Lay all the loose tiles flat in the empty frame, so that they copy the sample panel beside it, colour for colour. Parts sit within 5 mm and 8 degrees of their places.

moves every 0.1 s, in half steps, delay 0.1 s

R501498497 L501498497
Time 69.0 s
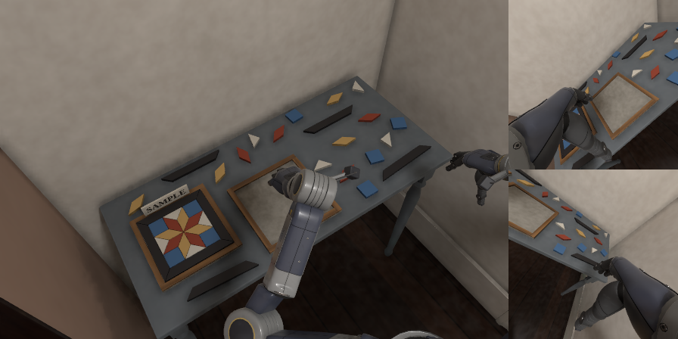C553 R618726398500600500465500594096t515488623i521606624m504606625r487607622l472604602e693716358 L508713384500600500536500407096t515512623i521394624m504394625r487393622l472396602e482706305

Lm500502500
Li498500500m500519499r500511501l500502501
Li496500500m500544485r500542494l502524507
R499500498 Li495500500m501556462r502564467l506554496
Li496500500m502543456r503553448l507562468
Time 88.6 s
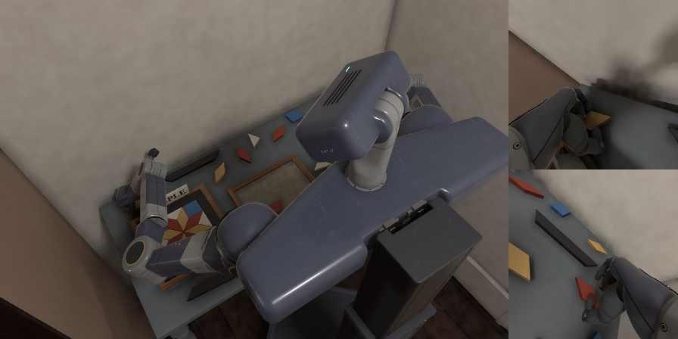C553 R584774509500600500439500579023t516520607i516574608m506543574r490540566l479539560e625729416 L380781428500600500600500493021t517478606i517428607m506456574r490460566l478461559e420717349

Lt500498500i500502500m500500501
Lt500496500i500504500
Li500504501
Lt500501500i500500501
Lt500498499i500503499m500500498r500500499l501500499
Lt500496498i501504497m500500497r500500497l501500497
Lt500496499i500503498
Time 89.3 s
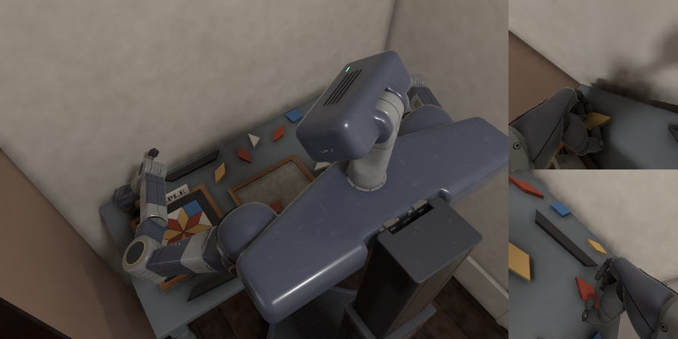C553 R584774509500600500439500579023t516520607i516574608m506543574r490540566l479539560e625729416 L380781428500600500600500494017t517476606i517431608m506456574r490460565l479461559e420717349

L501496497t501496499i501504499m500500497r500500497
L501490497t501495499i501505499m500500497r500500497l500500498
L499482498i501506499m500500497l500500498e493488503
L499478498t500494498i501506498m500500497r500499497l500500498
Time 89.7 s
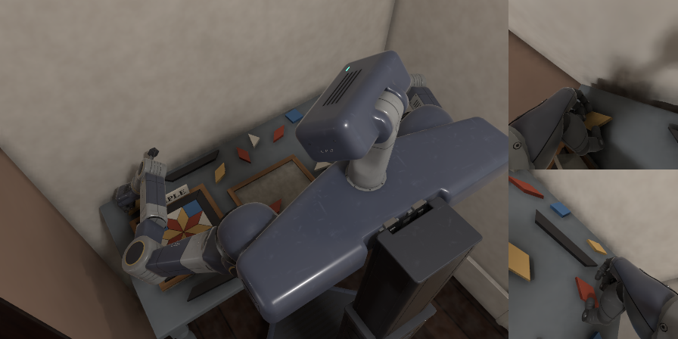C553 R584774509500600500439500579023t516520607i516574608m506543574r490540566l479539560e625729416 L380780428500600500600500494017t517476606i517431607m506456570r490460562l479460556e420717349

L501486497t500493498i501507498m500500497l500499498
Lt500492497i501508497m500500497r500499498l500499498
hold
Lt500491497m500500497r500499498l500499498
L499494498
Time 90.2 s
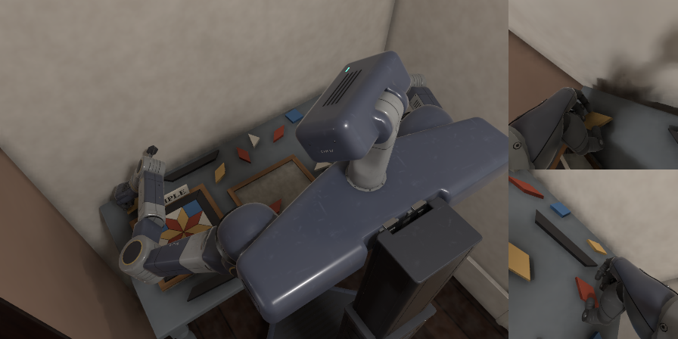C553 R584774509500600500439500579023t516520607i516574608m506543574r490540566l479539560e625729416 L380778428500600500600500494017t517476607i517431608m506456566r490459559l479459553e419715348

L501478497500502500500
L506456498500506500500t501491497m500499498r499499498l500499499
L516430498500510500500
L533414496499514498500e482468481
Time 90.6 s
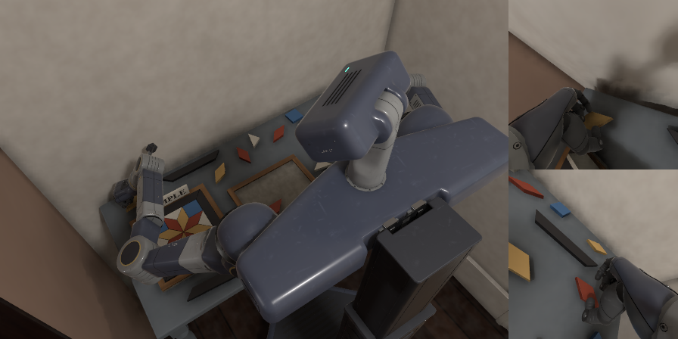C553 R584774509500600500439500579023t516520607i516574608m506543574r490540566l479539560e625729416 L380773428500600500600500491017t517476607i517431608m506456564r490458557l478458552e418714347

L566424495499520498500e485474478
L596448494500524500500e492488479
L613474494500526500500e501504485
L619492494499526498500e506514493
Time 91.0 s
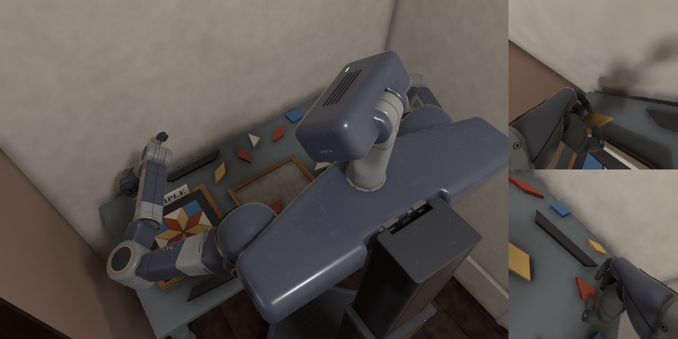C553 R584774509500600500439500579023t516520607i516574608m506543574r490540566l479539560e625729416 L394758428500600500597500478017t517476607i517431608m506455562r490458556l478458551e415709342

L624502494499528498500e507516502
L624502494499528498500e507514508
L622500495499530498500e508512516
L621500493500530500500e508512522
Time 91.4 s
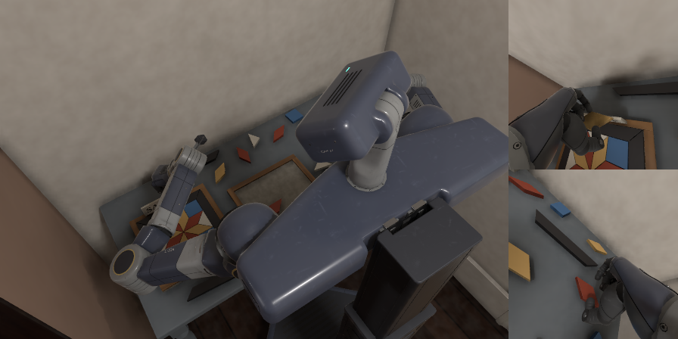C553 R584774509500600500439500579023t516520607i516574608m506543574r490540566l479539560e625729416 L420757427500600500591500458017t517476607i517431608m506455562r490458556l478458551e417712341

L621500493500530500500e510512533
L621500493499530498500e511510541
L621500493499530498500e516510549
L619498494499528498500e522512558
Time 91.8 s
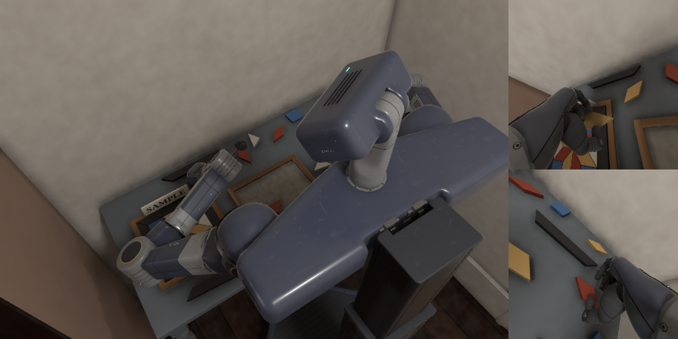C553 R584774509500600500439500579023t516520607i516574608m506543574r490540566l479539560e625729416 L447757426500600500579500438017t517476607i517431608m506455562r490458556l478458551e419714348

L619498494499526498500e529514566
L619504494500526500500e535516570
L611522493500524500500e541520564
L598542493499522498500e542524549
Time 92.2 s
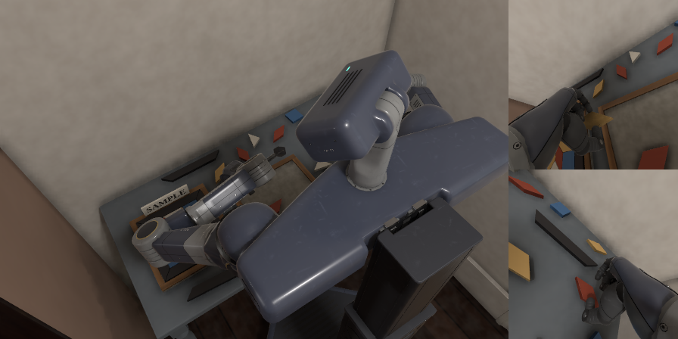C553 R584774509500600500439500579023t516520607i516574608m506543574r490540566l479539560e625729416 L473757425500600500564500423017t517476607i517431608m506455562r490458556l478458551e425717362

L566558495501518497500e529522521
L535564496502514499500e515518499
L514556497502508499500e505514490
L503540497500506500500
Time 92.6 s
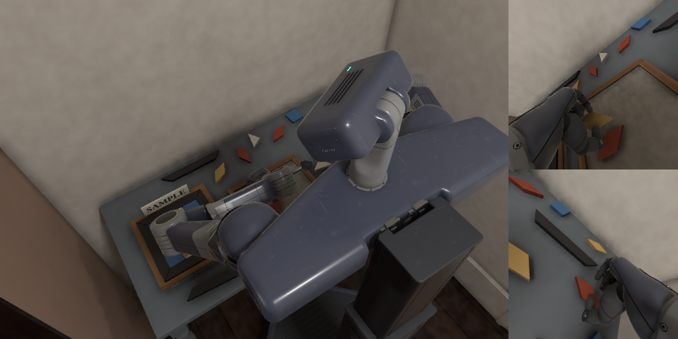C553 R584774509500600500439500579023t516520607i516574608m506543574r490540566l479539560e625729416 L489769424500600500553500415017t517476607i517431608m506455562r490458556l478458551e432722368

L499520498
L499504498
hold
hold
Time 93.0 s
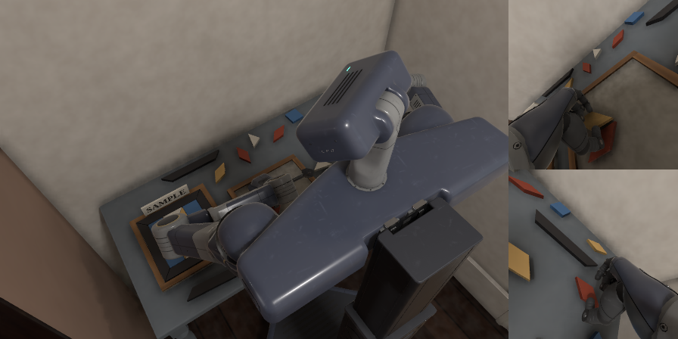C553 R584774509500600500439500579023t516520607i516574608m506543574r490540566l479539560e625729416 L489774424500600500551500414017t517476607i517431608m506455562r490458556l478458551e432723367

hold
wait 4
L497504497501500497500
L497510497502502495500
L499510496503502497500
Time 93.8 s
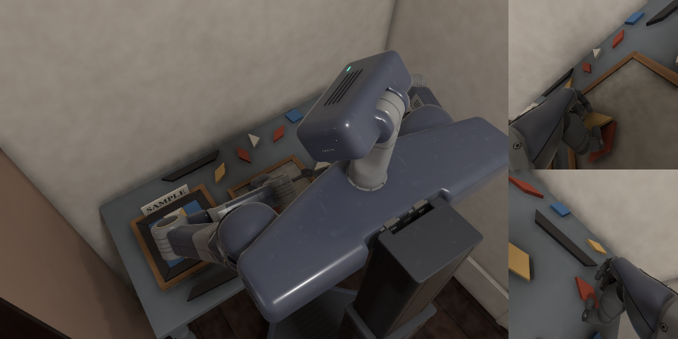C553 R584774509500600500439500579023t516520607i516574608m506543574r490540566l479539560e625729416 L489775424501600500551500414017t517476607i517431608m506455562r490458556l478458551e432723367

L499508496
L502506495
L504504494
L502502493
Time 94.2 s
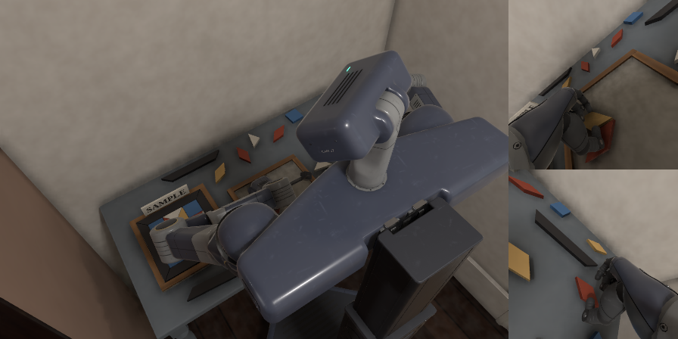C553 R584774509500600500439500579023t516520607i516574608m506543574r490540566l479539560e625729416 L489777424502600501550500414017t517476607i517431608m506455562r490458556l478458551e431724365

L500500494t500493498i501507497
L500500496t500498499i500502499
Lt500501500i500499500
Lt500502500i500498500
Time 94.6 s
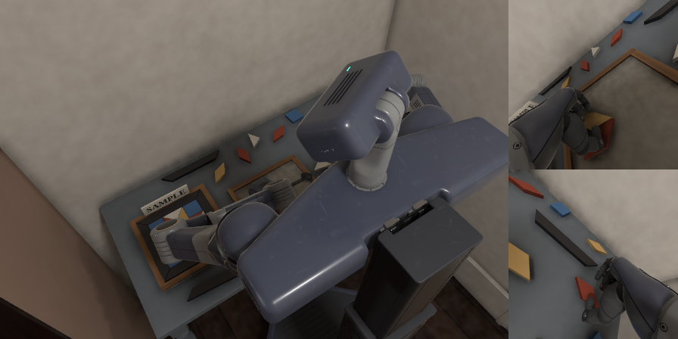C553 R584774509500600500439500579023t516520607i516574608m506543574r490540566l479539560e625729416 L490777423502600501550500414018t517476607i517431608m506455562r490458556l478458551e431724365

Lt500503500i500497500
hold
hold
hold
hold
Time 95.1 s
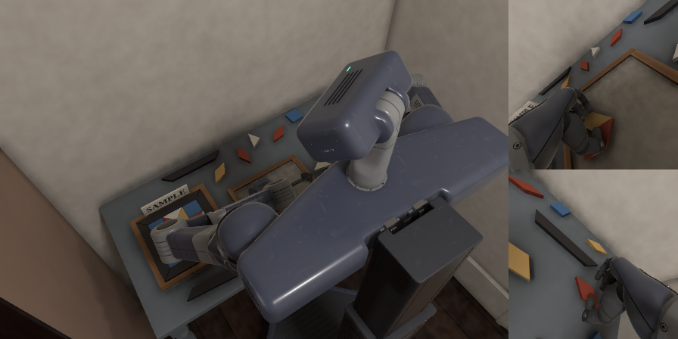C553 R584774509500600500439500579023t516520607i516574608m506543574r490540566l479539560e625729416 L490777423502600501550500414022t517479607i517428608m506455562r490458556l478458551e431724365

L498484501500504500500
L496470508500510500500
L485468529500520500500m500501505r500502503l500500502e478464508
L475472554500532500500t499501500i499498500m500502507r500502506l501502505e467448508
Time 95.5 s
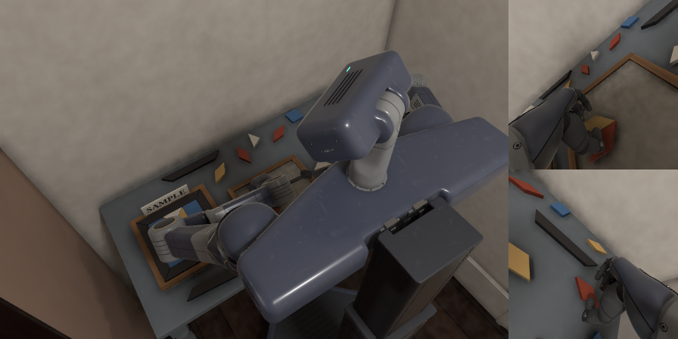C553 R584774509500600500439500579023t516520607i516574608m506543574r490540566l479539560e625729416 L489773425502600501545500411022t517479607i517428608m506455562r490458556l478458551e430723365

L469482571500542500500m500502508r500501505l501503505e465442504
L467492578500548500500m500500506r500500503l501502505e470442505
L465496579500552500500m500499505r500500502l500500503e476442509
L467498576500554500500r500500502l500500502e482442515
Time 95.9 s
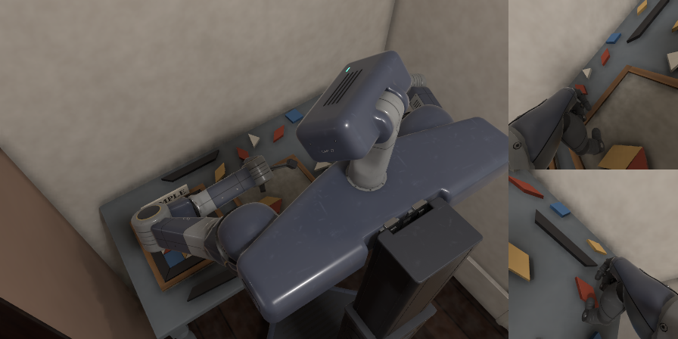C553 R584774509500600500439500579023t516520607i516574608m506543574r490540566l479539560e625729416 L482771441501600499514499401023t516480607i516426608m506457571r490459562l479461557e423711367

L467498576502556499500r500500502l500500502e490438525
L467498576502554499500m500500501r500500502e501438536
L467498572502546499500r500500502e510454539
L472498568504540500500r500500502e517480534
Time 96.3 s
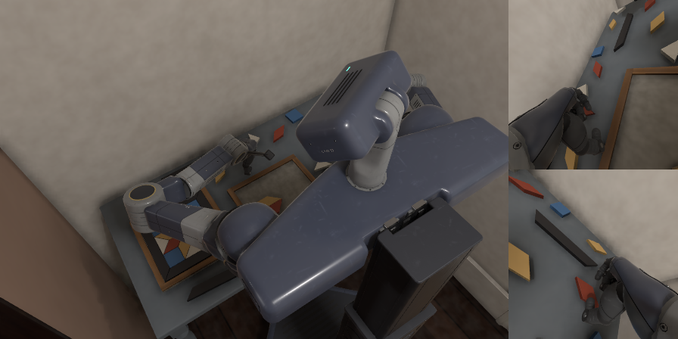C553 R584774509500600500439500579023t516520607i516574608m506543574r490540566l479539560e625729416 L475770458500600498474498403023t516480607i516426608m506456574r490459564l478460559e421697373

L474502561504536500500
L476508556502530499500
L483516540502524499500
L491520521502516499500
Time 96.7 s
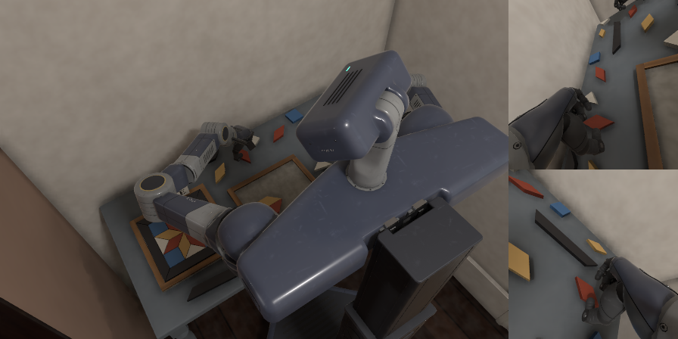C553 R584774509500600500439500579023t516520607i516574608m506543574r490540566l479539560e625729416 L470772472500600499452500412023t516480607i516426608m506456574r490459566l478460559e426698380

L495514508502508499500
hold
L499500496
L500500496501500502500
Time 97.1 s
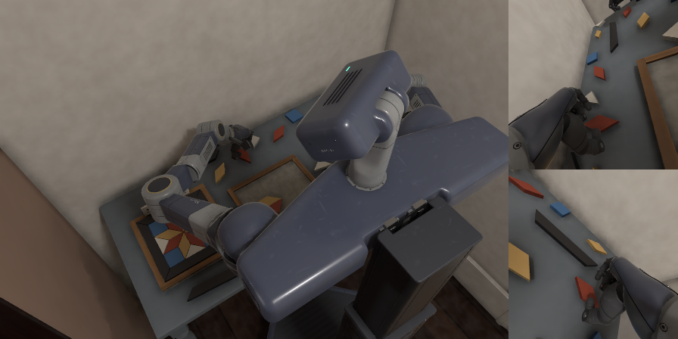C553 R584774509500600500439500579023t516520607i516574608m506543574r490540566l479539560e625729416 L469774474501600500447500415023t516480607i516426608m506456574r490459566l478460559e430703382

hold
L499498498
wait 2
L499500498
L501510497
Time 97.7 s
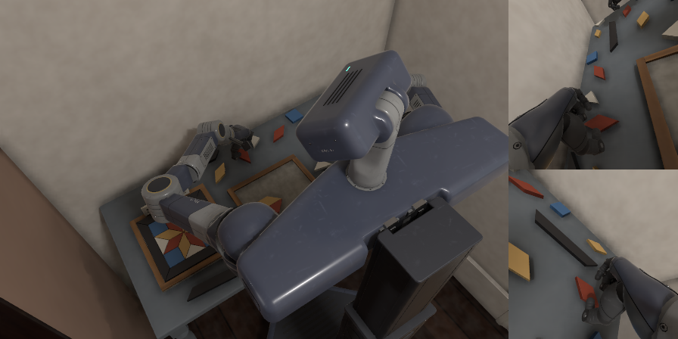C553 R584774509500600500439500579023t516520607i516574608m506543574r490540566l479539560e625729416 L469774474500600500447500415023t516480607i516426608m506456574r490459566l478460559e429703382

L501520497
L500524496
L500522496e508510505
L501516497
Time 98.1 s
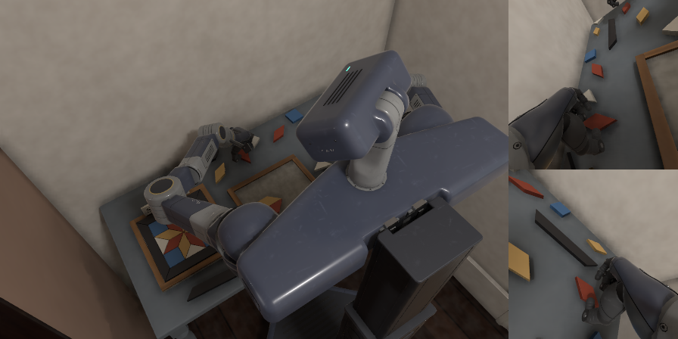C553 R584774509500600500439500579023t516520607i516574608m506543574r490540566l479539560e625729416 L469778474500600500447500415023t516480607i516426608m506456574r490459566l478460559e431705382

L499508498t500499500
L499504498t500497499i500503499m500500499
Lt500498500i500502500m500500501
L499500498t500497499i500503499m500500499
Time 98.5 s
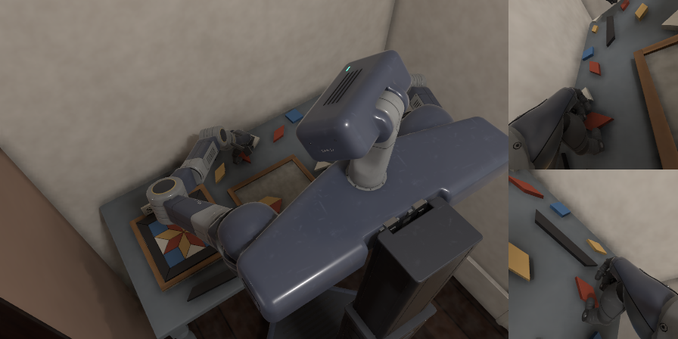C553 R584774509500600500439500579023t516520607i516574608m506543574r490540566l479539560e625729416 L469781474500600500447500415022t516479607i516427608m506456574r490459566l478460559e432706382

Lt501495499i501505499m500500497r500500497l501500498
Lt501493498i501506498
Lt501494498i501506498m500500497r500500497l501500497
Lt501494498m500500497r500500497
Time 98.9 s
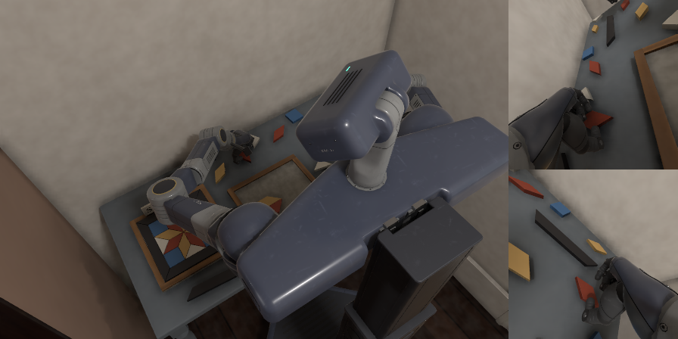C553 R584774509500600500439500579023t516520607i516574608m506543574r490540566l479539560e625729416 L469781474500600500447500415017t517476606i517430607m506456572r490459564l479460558e432706382

Lt501493498i501507498m500500497l501500498
L500494496m500500497r500500497l500500498
L500490496t500492498m500500497l500500498
L499484496i501508498m500500497r500499497l500500498
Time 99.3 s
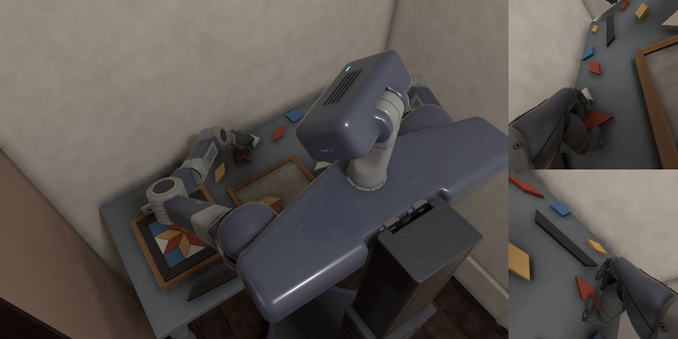C553 R584774509500600500439500579023t516520607i516574608m506543574r490540566l479539560e625729416 L469781474500600500447500415017t517475606i517431607m506456568r490460560l479460555e431706382

L497480499
L497484499m500500497r500499498l500499498
hold
Lm500499498r500499498l500499498
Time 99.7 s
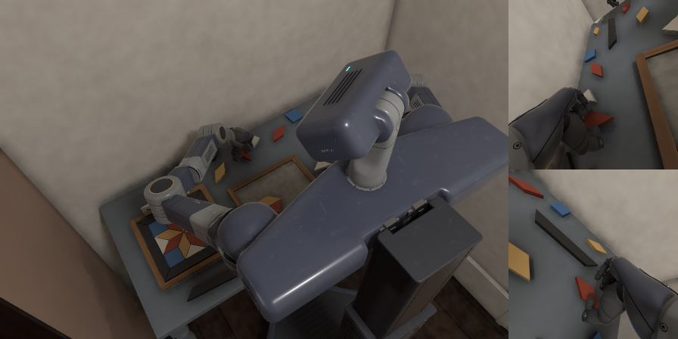C553 R584774509500600500439500579023t516520607i516574608m506543574r490540566l479539560e625729416 L469778474500600500447500415017t517475606i517431608m506456564r490459558l478460553e431704382

hold
L500496496
L504482492
L509468484500498500500
L526464461500494500500e474462486
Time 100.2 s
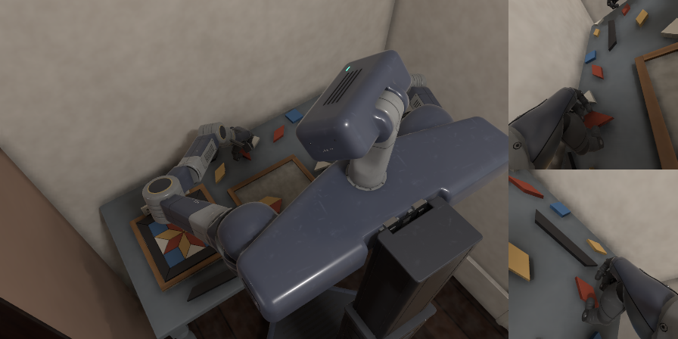C553 R584774509500600500439500579023t516520607i516574608m506543574r490540566l479539560e625729416 L470775473500600500447500415017t517475607i517431608m506455563r490458556l478459551e430704382

L545468436499490498500e467450480
L559480416499488498500
L565492405499486498500
L568498402497486499500
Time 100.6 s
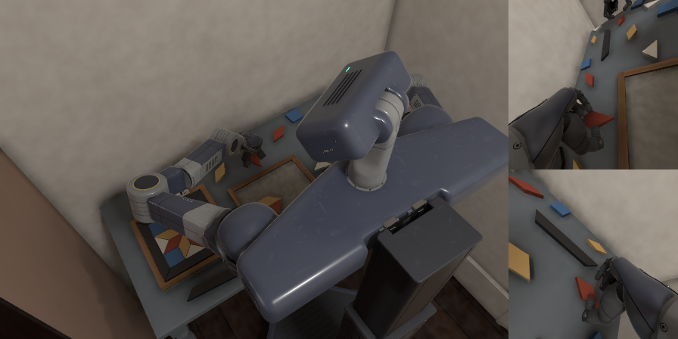C553 R584774509500600500439500579023t516520607i516574608m506543574r490540566l479539560e625729416 L480770459500600500453500411017t517475607i517431608m506455563r490458556l478459551e423694377

L568500402497484497500
L568500402499482496500
L567498405499484498500
L566498407500486500500e513560482
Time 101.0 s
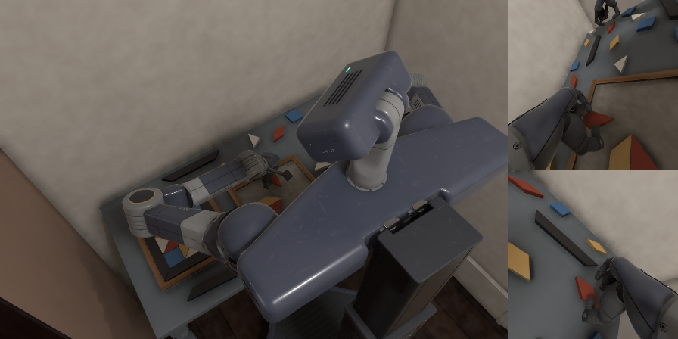C553 R584774509500600500439500579023t516520607i516574608m506543574r490540566l479539560e625729416 L495770438502600499465500406017t517475607i517431608m506455563r490458556l478459551e421699371

L562502413500488500500e520556490
L552506427499490498500e523552494
L542512442499492498500e522544496
L526516461
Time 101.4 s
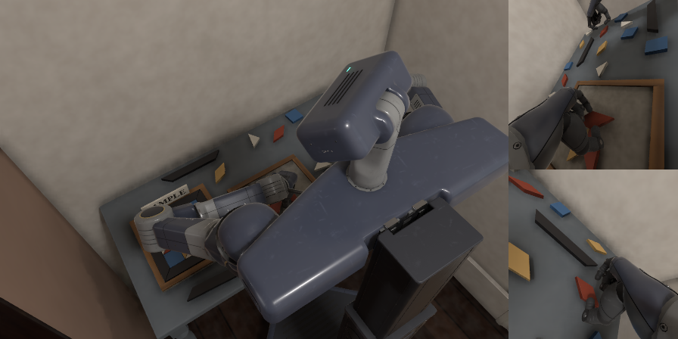C553 R584774509500600500439500579023t516520607i516574608m506543574r490540566l479539560e625729416 L507771421503600500473500404017t517475607i517431608m506455563r490458556l478459551e424712367

L512518476498498501500
L505514490
hold
hold
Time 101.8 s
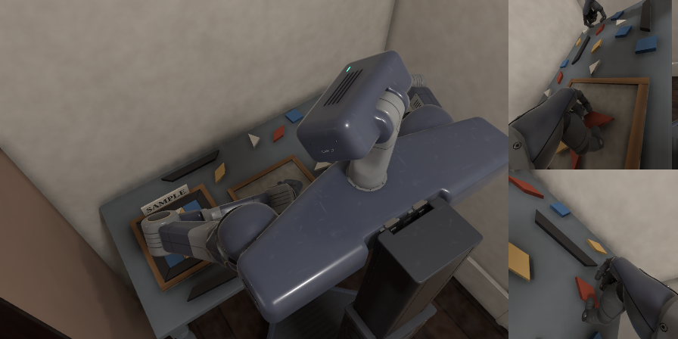C553 R584774509500600500439500579023t516520607i516574608m506543574r490540566l479539560e625729416 L510774417503600499475500403017t517475607i517431608m506455563r490458556l478459551e427717366

hold
hold
L499498498498498490500
L500500500497498482500
L499504498
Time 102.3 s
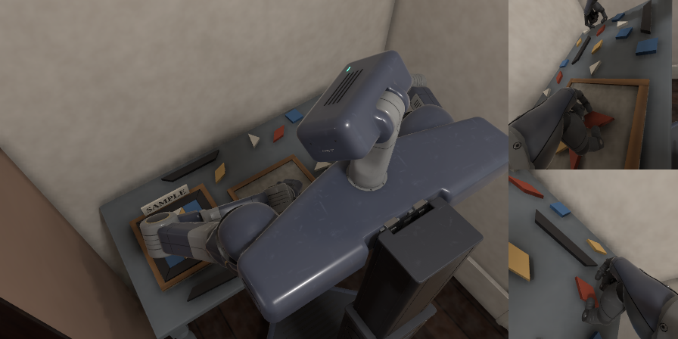C553 R584774509500600500439500579023t516520607i516574608m506543574r490540566l479539560e625729416 L511774417508600498475500403017t517475607i517431608m506455563r490458556l478459551e426717365

L499508498
L501514497
L499516498
L497512499
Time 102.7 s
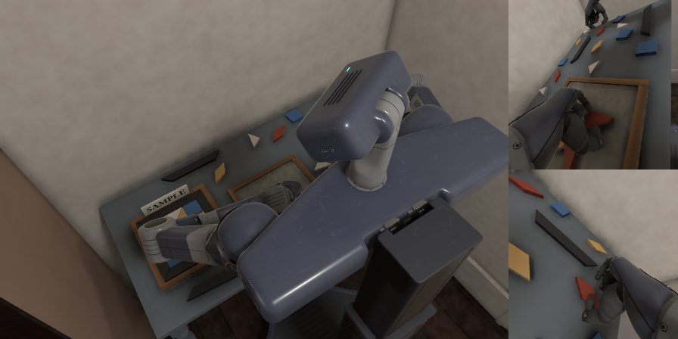C553 R584774509500600500439500579023t516520607i516574608m506543574r490540566l479539560e625729416 L511777417511599498475500403017t517475607i517431608m506455563r490458556l478459551e425718363

L496506501
L496502501
L496500501t500494498i501506497r500499500l500499500
Lt500498499i500502499l500499500
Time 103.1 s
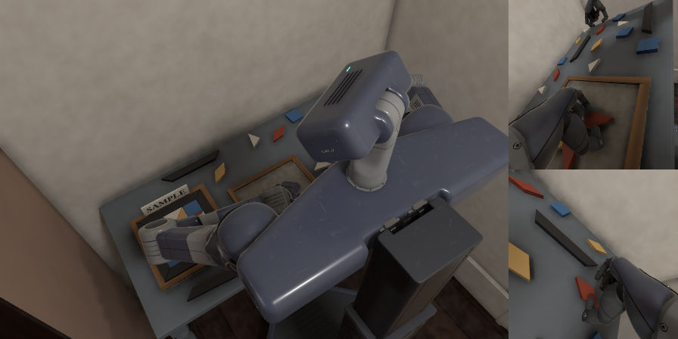C553 R584774509500600500439500579023t516520607i516574608m506543574r490540566l479539560e625729416 L510778417511599498475500403017t517475607i517431608m506455563r490458556l478459551e426718362

Lt500501500i500499500r500501500l500501500
Lt500502500i500498500r500501500l500501500
Lt500503500i500497500
Lm500500501r500500501l500500501
Lt500501500m500501505r500502503l501501503
Lm500502507r500501506
Lm500502508l501501506
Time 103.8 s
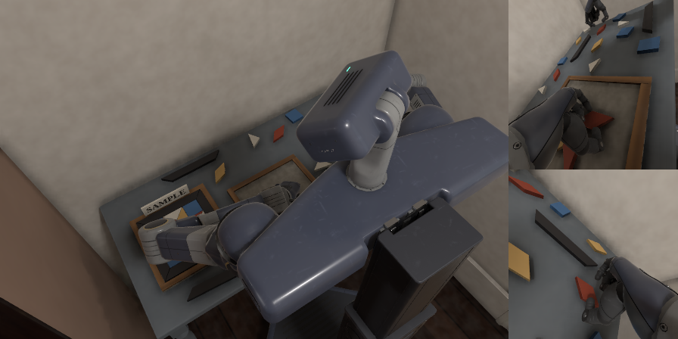C553 R584774509500600500439500579023t516520607i516574608m506543574r490540566l479539560e625729416 L510778418511599498475500403021t516478606i517428608m506456564r490459557l478460552e425718362

Lm500500506r500500503
Lm500499504r500500502
L499496498r500500502l500500502
L499482498
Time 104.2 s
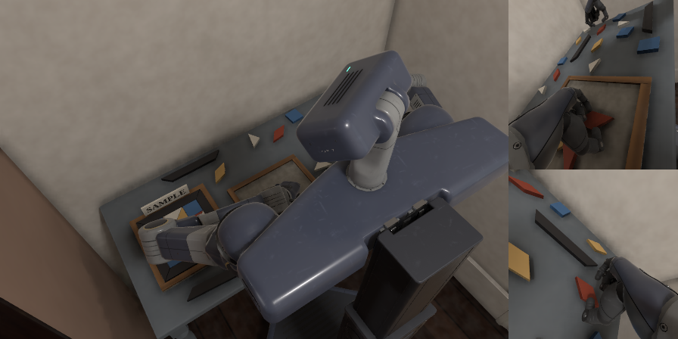C553 R584774509500600500439500579023t516520607i516574608m506543574r490540566l479539560e625729416 L510778418511599498475500403021t516478607i517428608m506457573r490460562l479461558e425718362

L496462495500504500500m500500501r500500502l500500501e487472511
L484436491501510502500r500500502e472444510
L471420490501512502500e463428499
L478446491501508502500e480474480
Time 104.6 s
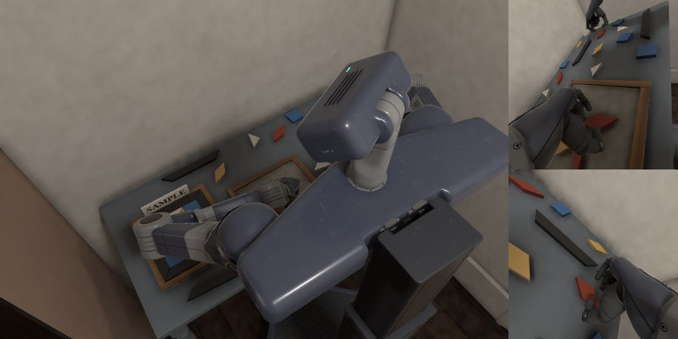C553 R584774509500600500439500579023t516520607i516574608m506543574r490540566l479539560e625729416 L509770417510599497472500404021t516478606i517428608m506457574r490460565l478461559e422712363

L492482495e503534467
Le518562463
Le524566461
Le528564462
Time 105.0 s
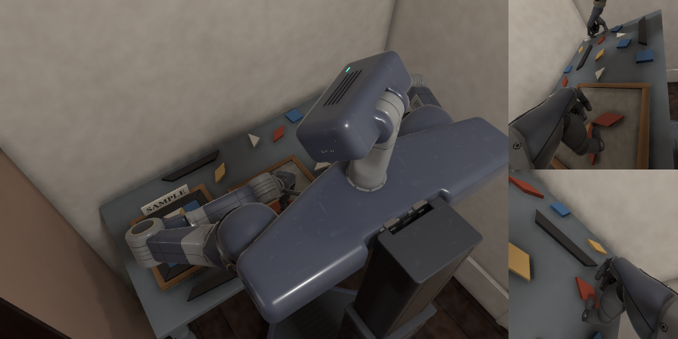C553 R584774509500600500439500579023t516520607i516574608m506543574r490540566l479539560e625729416 L506763416510599497469500405021t516478606i517428608m506457574r490460566l478461559e421715357

Le533562462
L499498498e537560463
Lt500502500i500499500e540556464
L467490487501508502500t499508502i499492502e505516451
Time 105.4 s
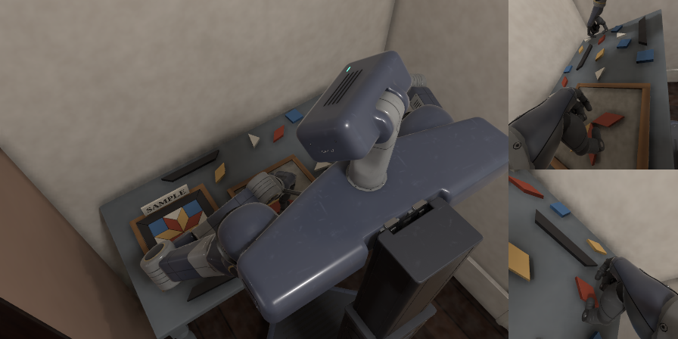C553 R584774509500600500439500579023t516520607i516574608m506543574r490540566l479539560e625729416 L506763416510599497469500405021t516478606i517428608m506457574r490460566l478461559e429728349

L421478472501518504500
L390480462502524506500
L382490458502528506500
L382498458501528504500
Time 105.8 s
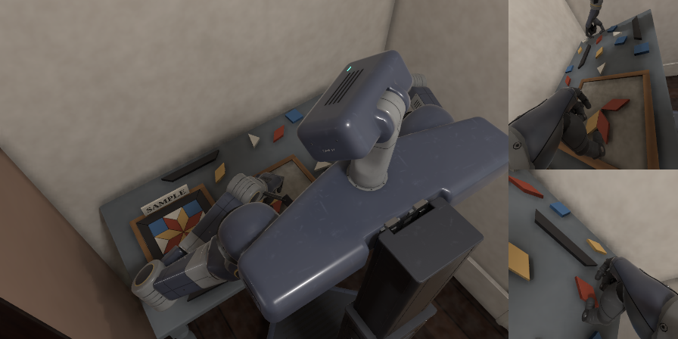C553 R584774509500600500439500579023t516520607i516574608m506543574r490540566l479539560e625729416 L491760412507600497458500409032t516486608i516420610m506457574r490460566l478461559e423723334

L383500460501528504500
L385500462504526505500
L388500463504524505500
L400500467503520503500
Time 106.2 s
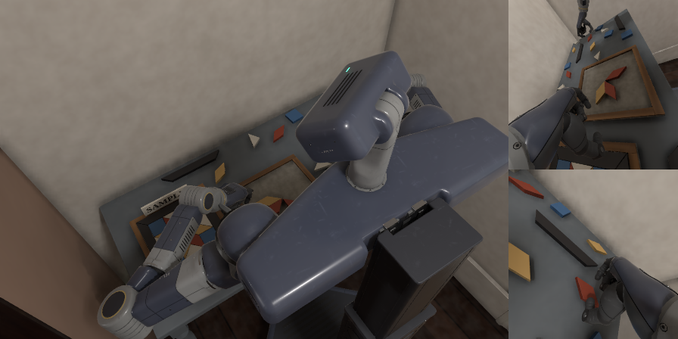C553 R584774509500600500439500579023t516520607i516574608m506543574r490540566l479539560e625729416 L465760403503600498441500419033t516486608i516420610m506457574r490460566l478461559e417706313

L417500471501516502500
L440500477501512502500
L460500485501508502500
L478500491
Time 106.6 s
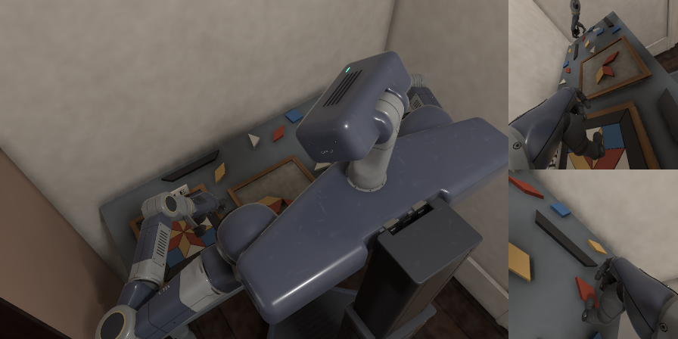C553 R584774509500600500439500579023t516520607i516574608m506543574r490540566l479539560e625729416 L447760397501600500432501427033t516486608i516420610m506457574r490460566l478461559e420703304

hold
hold
hold
hold
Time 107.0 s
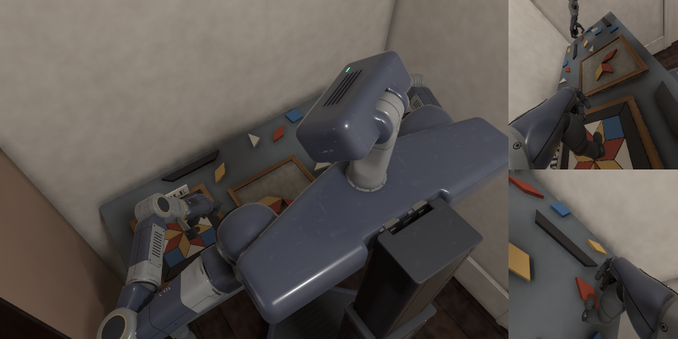C553 R584774509500600500439500579023t516520607i516574608m506543574r490540566l479539560e625729416 L444760396500600500430500428033t516486608i516420610m506457574r490460566l478461559e421703303

hold
L502500499
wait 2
R501510497
R501522497
